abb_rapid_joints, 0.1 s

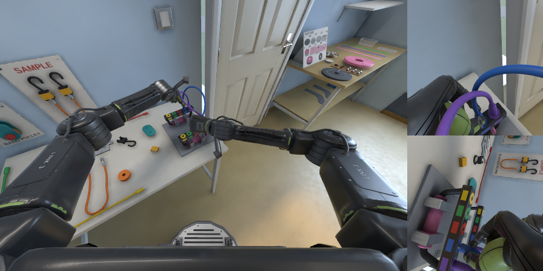R joints 69 27 -89 100 21 -41 -7, 565 18 909, 80 -8 -60, 7 100 -3, 1, tips 18 35 124, 16 57 125, 7 45 63, -10 43 56, -22 42 51. L joints 77 21 -83 55 52 -46 74, 725 116 918, 18 -37 -91, -94 -34 -5, 0, tips 16 -36 124, 16 -56 125, 7 -45 63, -10 -41 56, -22 -42 51. Torso joints 422. Base. Head 0 50. Camera 97 0 1387, 64 0 -77, 0 -100 0
T_ROB_R: MoveAbsJ [68.6,27.0,-88.8,99.9,20.7,-41.4,-7.4], vmax, fine, tool0;
T_ROB_R: g_MoveTo 1.3;
T_ROB_R: Set_thumb [18.5,34.7,123.9];
T_ROB_R: Set_index [15.9,56.9,125.5];
T_ROB_R: Set_middle [6.8,45.0,63.0];
T_ROB_R: Set_ring [-10.1,43.1,55.6];
T_ROB_R: Set_little [-21.9,41.9,51.1];
T_ROB_L: MoveAbsJ [77.0,20.7,-83.1,55.3,51.8,-46.3,74.0], vmax, fine, tool0;
T_ROB_L: g_MoveTo 0.0;
T_ROB_L: Set_thumb [15.9,-35.5,123.6];
T_ROB_L: Set_index [16.3,-56.3,125.2];
T_ROB_L: Set_middle [6.8,-44.6,63.3];
T_ROB_L: Set_ring [-10.4,-41.3,56.2];
T_ROB_L: Set_little [-21.7,-41.7,50.8];
Set_torso [422.1];
Set_base [0.0,0.0,0.0];
Set_head [0.1,50.0];

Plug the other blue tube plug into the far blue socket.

T_ROB_R: MoveAbsJ [68.7,26.8,-88.9,99.5,21.0,-41.2,-7.5], vmax, fine, tool0;
T_ROB_R: g_MoveTo 0.0;
T_ROB_R: Set_thumb [21.5,66.7,107.9];
T_ROB_R: Set_index [22.9,24.9,107.5];
T_ROB_R: Set_middle [6.8,45.1,63.0];
T_ROB_R: Set_ring [-10.3,43.4,55.3];
T_ROB_R: Set_little [-21.0,41.1,52.0];
T_ROB_L: MoveAbsJ [75.5,20.0,-83.6,53.6,51.7,-45.5,73.5], vmax, fine, tool0;
T_ROB_L: Set_thumb [19.4,-68.3,107.6];
T_ROB_L: Set_index [23.1,-23.1,107.0];
T_ROB_L: Set_middle [6.8,-44.6,63.2];
T_ROB_L: Set_ring [-10.2,-43.3,56.3];
T_ROB_L: Set_little [-21.3,-41.7,50.6];
Set_base [-0.2,0.0,0.0];
